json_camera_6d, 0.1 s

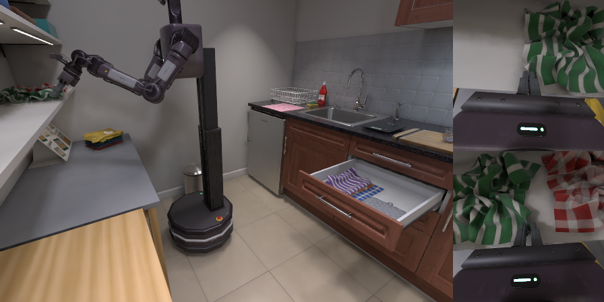R -922 -341 1198, -59 80 -6, -48 -30 82, 9. L -812 -271 1023, -62 79 -1, -48 -36 80, 2. Base. Camera 1356, -2 -92 -39
{"right": {"position": [-0.922, -0.341, 1.198], "rotation": [-0.645, -0.516, -0.563, -0.482, -0.297, 0.824], "gripper": 0.009}, "left": {"position": [-0.812, -0.271, 1.023], "rotation": [-0.621, -0.498, -0.606, -0.484, -0.364, 0.796], "gripper": 0.002}, "base": [0.000, 0.000, 0.000]}

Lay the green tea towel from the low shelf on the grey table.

{"right": {"position": [-0.903, -0.365, 1.202], "rotation": [-0.646, -0.514, -0.564, -0.481, -0.300, 0.824], "gripper": 0.004}, "left": {"position": [-0.791, -0.292, 1.020], "rotation": [-0.620, -0.498, -0.606, -0.485, -0.364, 0.795], "gripper": 0.002}, "base": [0.000, 0.000, 0.000]}
